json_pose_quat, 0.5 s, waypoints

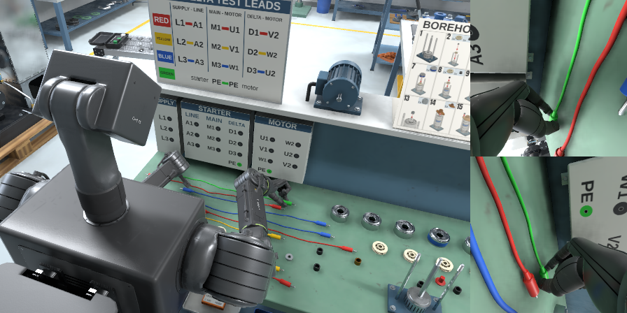R 647 -191 11, 3 -64 -76, 100 1 3, 4, tips 11 28 105, 13 52 107, 5 36 62, -8 34 55, -18 33 50. L 652 260 11, 4 64 -76, -100 2 -3, 3, tips 11 -29 105, 13 -51 107, 5 -37 62, -8 -34 55, -18 -33 50. Base. Camera -260 -311 889, 75 25 -61, 33 -94 2
{"right": {"position": [0.647, -0.191, 0.011], "rotation": [0.255, 0.666, 0.662, -0.230], "gripper": 0.004, "thumb": [0.011, 0.028, 0.105], "index": [0.013, 0.052, 0.107], "middle": [0.005, 0.036, 0.062], "ring": [-0.008, 0.034, 0.055], "little": [-0.018, 0.033, 0.050]}, "left": {"position": [0.652, 0.260, 0.011], "rotation": [0.256, -0.661, 0.667, 0.228], "gripper": 0.003, "thumb": [0.011, -0.029, 0.105], "index": [0.013, -0.051, 0.107], "middle": [0.005, -0.037, 0.062], "ring": [-0.008, -0.034, 0.055], "little": [-0.018, -0.033, 0.050]}, "base": [0.000, 0.000, 0.000]}

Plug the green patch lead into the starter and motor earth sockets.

{"right": {"position": [0.647, -0.192, 0.009], "gripper": 0.000, "thumb": [0.014, 0.039, 0.101], "index": [0.016, 0.035, 0.101], "middle": [0.005, 0.036, 0.059], "ring": [-0.008, 0.034, 0.053], "little": [-0.018, 0.033, 0.048]}, "left": {"position": [0.651, 0.260, 0.009], "rotation": [0.254, -0.661, 0.668, 0.229], "gripper": 0.000, "thumb": [0.014, -0.041, 0.100], "index": [0.016, -0.035, 0.101], "middle": [0.005, -0.037, 0.059], "ring": [-0.008, -0.034, 0.052], "little": [-0.018, -0.033, 0.048]}, "base": [0.001, 0.001, 0.000]}
